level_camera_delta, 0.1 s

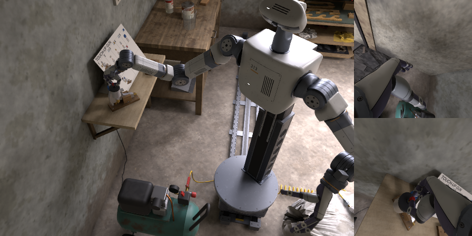R -381 987 1150, -4 100 2, -90 -4 43, 3, tips 17 33 107, 19 56 109, 7 45 63, -10 43 56, -22 42 51. L 328 863 373, -88 47 10, -15 -46 87, 96, tips 15 12 123, 21 -106 124, 4 -106 125, -13 -107 122, -28 -104 102. Base. Camera 1215, -3 74 67, 100 3 0

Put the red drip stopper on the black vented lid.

R501501501500500500497t500514492i504483488m500500500r500499500l501499501 L500500500 B500500500
